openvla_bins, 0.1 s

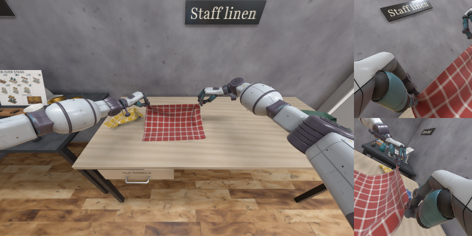R 183 -105 864, -40 61 69, -86 -50 -5, 0, tips 21 68 146, 34 56 150, 5 70 155. L -219 -103 861, 36 25 90, -44 90 -7, 0, tips 18 -52 153, 30 -62 155, 3 -62 154. Base. Head 0 40. Camera 1454, 0 -76 -64

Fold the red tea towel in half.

128 134 129 128 125 128 0 128 128 128 128 128 128 128 128 128 128 134 129 128 128 128 0 128 128 128 128 128 128 128 128 128 128 128 128 128 128
